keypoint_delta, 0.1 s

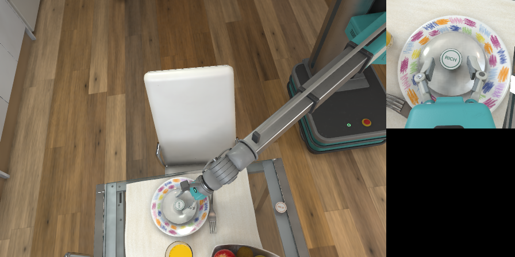R -126 963 232, -74 56 -36, -43 1 90, 50. Camera 1006, -8 88 47, 100 9 0

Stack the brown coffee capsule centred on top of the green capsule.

R529494507490483494490483494
